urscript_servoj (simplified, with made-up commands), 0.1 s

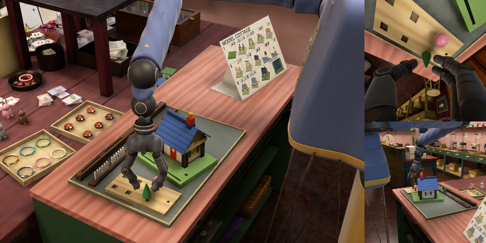R joints 93 0 -111 101 -54 1 -9, 576 281 97, -8 24 -97, -95 -32 0, 35, tips 0 -29 176, 15 28 178, -15 28 178. Torso joints 831. Camera 95 1303 1107, 27 -78 -57, -94 -33 0
servoj([1.6234, 0.0017, -1.9425, 1.7608, -0.9422, 0.0186, -0.1546])
rq_move(196)
set_thumb([0.000, -0.029, 0.176])
set_index([0.015, 0.028, 0.178])
set_middle([-0.015, 0.028, 0.178])
set_torso([0.831])

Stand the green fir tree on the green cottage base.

servoj([1.6087, -0.0002, -1.9520, 1.7523, -0.9350, 0.0076, -0.1645])
rq_move(211)
set_thumb([0.000, -0.022, 0.174])
set_index([0.015, 0.023, 0.177])
set_middle([-0.015, 0.023, 0.177])
